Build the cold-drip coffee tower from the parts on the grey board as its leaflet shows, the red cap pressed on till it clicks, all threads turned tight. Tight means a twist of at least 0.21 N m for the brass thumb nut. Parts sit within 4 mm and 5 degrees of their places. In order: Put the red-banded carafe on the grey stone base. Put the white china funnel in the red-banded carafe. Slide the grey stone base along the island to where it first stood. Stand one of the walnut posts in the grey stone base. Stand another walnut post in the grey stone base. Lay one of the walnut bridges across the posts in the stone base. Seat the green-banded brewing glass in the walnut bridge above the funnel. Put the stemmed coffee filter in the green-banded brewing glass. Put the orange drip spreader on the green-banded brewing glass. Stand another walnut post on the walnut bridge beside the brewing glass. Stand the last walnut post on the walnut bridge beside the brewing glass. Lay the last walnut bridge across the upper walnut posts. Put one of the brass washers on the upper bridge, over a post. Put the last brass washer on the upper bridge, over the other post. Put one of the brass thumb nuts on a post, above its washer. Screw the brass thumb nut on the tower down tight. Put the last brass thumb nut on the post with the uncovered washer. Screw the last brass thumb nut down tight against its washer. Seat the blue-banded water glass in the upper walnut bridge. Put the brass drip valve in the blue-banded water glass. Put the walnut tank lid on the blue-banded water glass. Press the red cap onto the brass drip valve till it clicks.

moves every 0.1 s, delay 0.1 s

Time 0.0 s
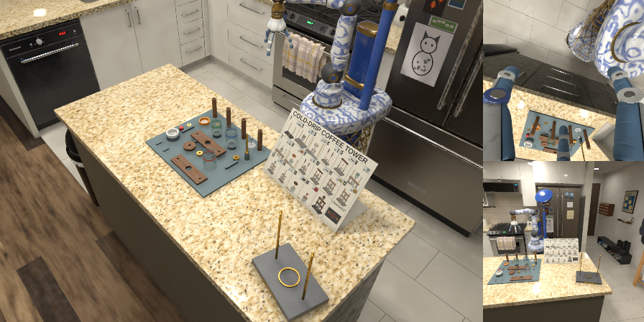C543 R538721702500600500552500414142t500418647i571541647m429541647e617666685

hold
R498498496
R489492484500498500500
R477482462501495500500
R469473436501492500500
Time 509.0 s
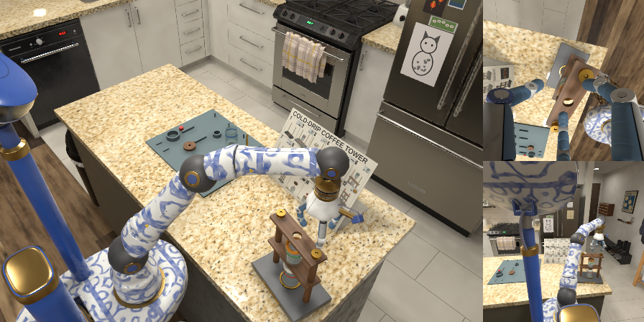C543 R544709412501600501411501454071t500456646i538521646m462521647e466668423

R501501545501455498500
R500503543501456497500
R500504541501456497500
R499506541501455497500
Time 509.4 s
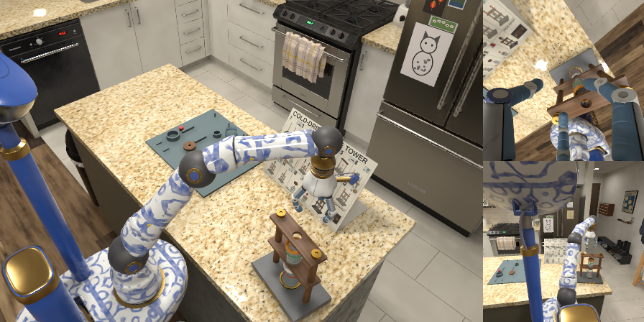C543 R545709431503600503457504410072t500456646i538522646m462522647e465669428

R498508540501455497500
R497509539500455496500
R497509537500456496500
R496511537500455495500
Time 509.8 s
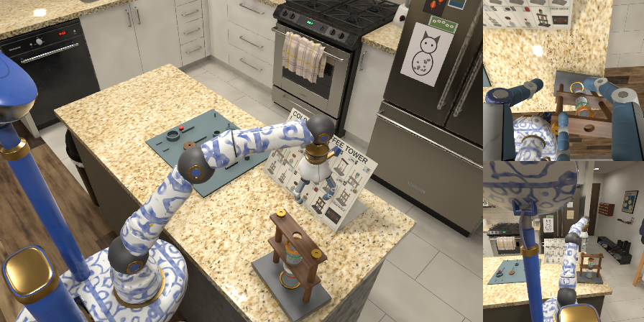C543 R544712448505600505522504402072t500456646i538522646m462522647e464669432

R495512537499455495500
R494513537499455495500
R494514536499456495500
R493517536499455495500
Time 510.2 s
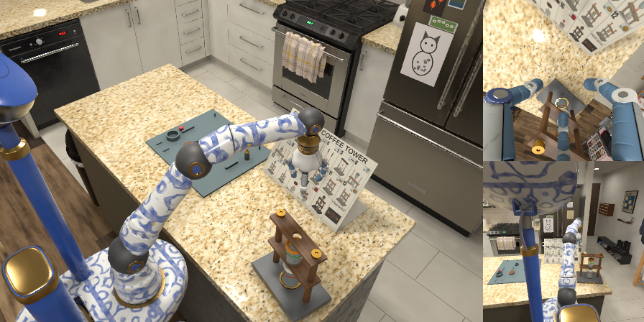C543 R543716461507600507571500430072t500456646i538522646m462522647e462669436

R492518536498455495500
R491519536498456494500
R490521536498456494500
R487523537498456494500
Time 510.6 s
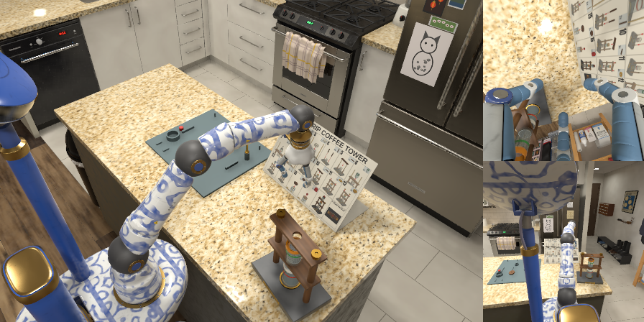C543 R540725479509599509600492495072t500456646i538522646m462522647e461670439

R486525537498457494500
R485526534498460494500
R484525528498466495500
R486521520499475496500
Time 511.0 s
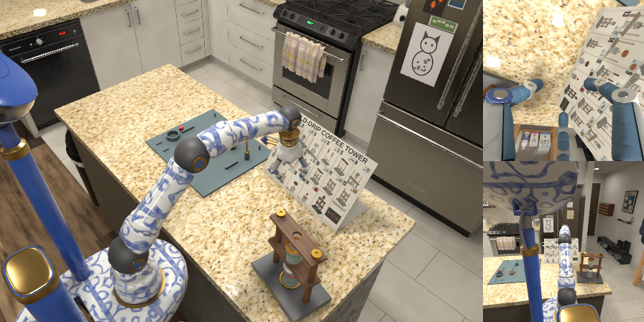C543 R536734492510599511586486549072t500456646i538522646m462522647e460671443

R489514512499484497500
R494507505500493499500
hold
hold
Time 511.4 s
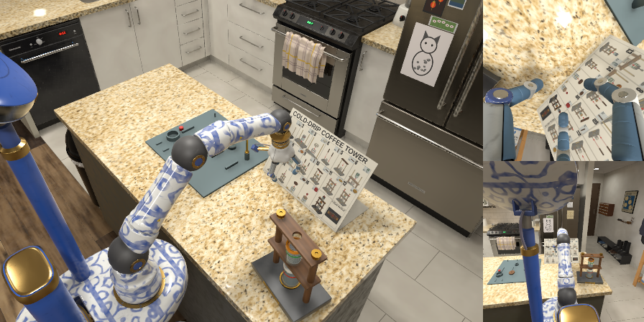C543 R530742500511599512565483575072t500456646i538522646m462522647e458671445

R500499499500500500500
B500501500
R500500500 B500505500
B500513500
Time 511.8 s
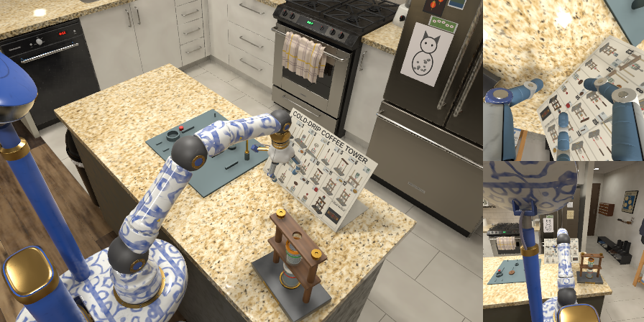C543 R530742500511599512565483574072t500456646i538522646m462522647e458671445

B500522500
B500531500
B500538500
B501544500
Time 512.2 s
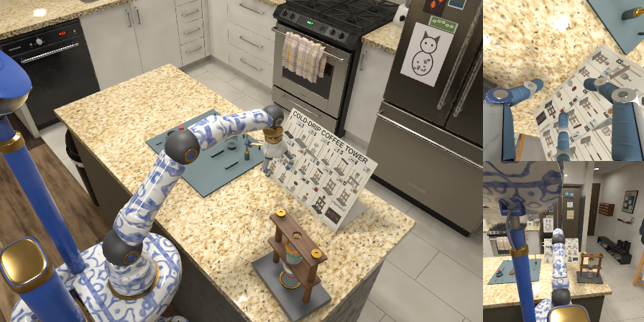C543 R523742508511599513565483574072t500456646i538522646m462522647e453671451

B501549500
B500552500
B500554500
B501554500
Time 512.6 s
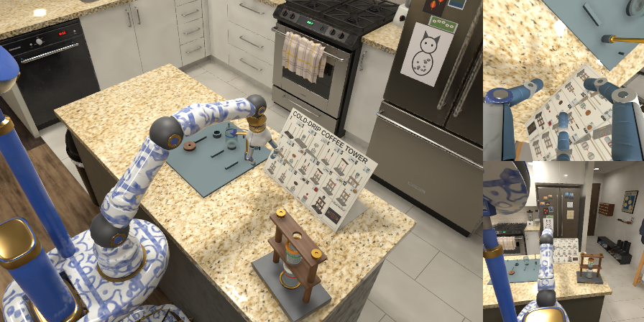C543 R510742524511599512565483574072t500456646i538522646m462522647e440671466

B501553500
B500550500
B500545500
B500539500
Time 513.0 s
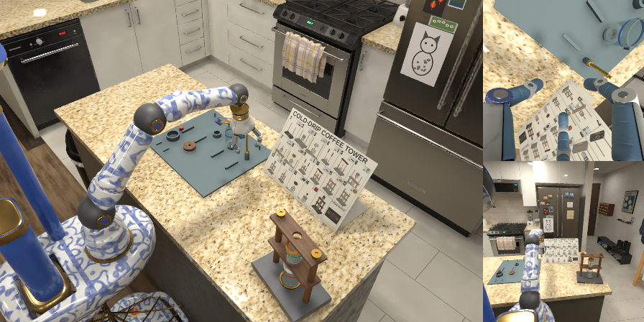C543 R496742540511599512565483574072t500456646i538522646m462522647e426671483

B500531500
B500523500
B500514500
hold
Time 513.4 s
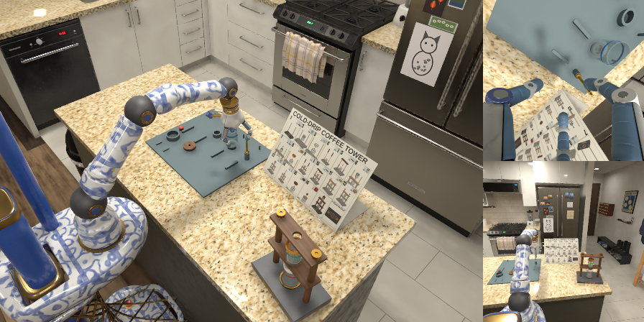C543 R488742549511599512565483574072t500456646i538522646m462522647e417671493

hold
hold
hold
R496500509499492499500
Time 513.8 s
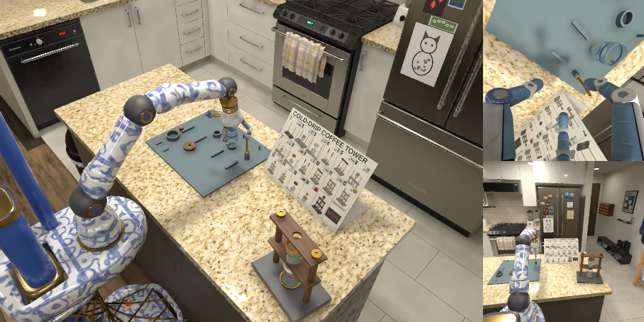C543 R488742550511599512565483574072t500456646i538522646m462522647e416671494

R492501519499482497500
R491503532498470495500
R491504540497460493500
R493507544496454492500
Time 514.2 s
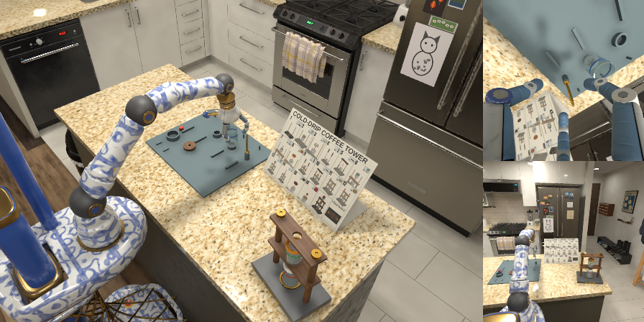C543 R485743559512598513537483591072t500456646i538522646m462522647e416673497

R495509543496453491500
R497512543496455491500
R497515541497459492500
R499516532498469493500
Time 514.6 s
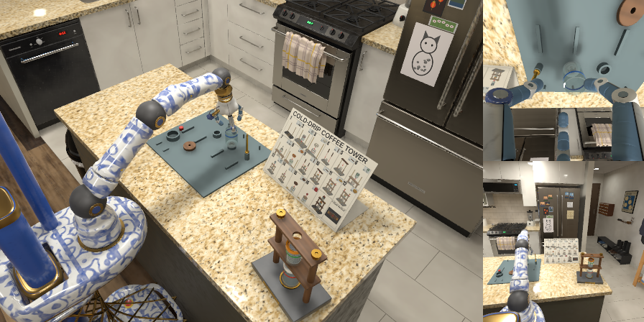C543 R483747577514598515471489595072t500456646i538522646m462522647e420684506

R500513520499480495500
R501507510500490497500
R501502503500497499500
R500500500
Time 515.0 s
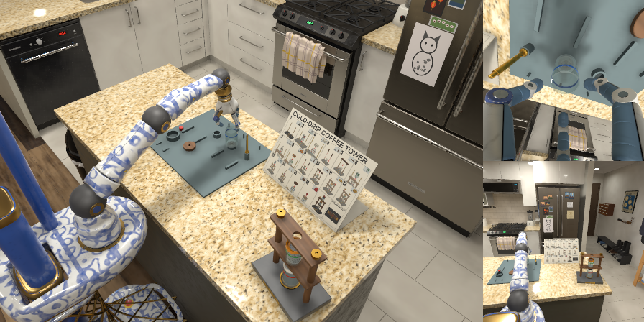C543 R484752585515597517447494584072t500456646i538522646m462522647e422694512

hold
hold
hold
hold
R499507499
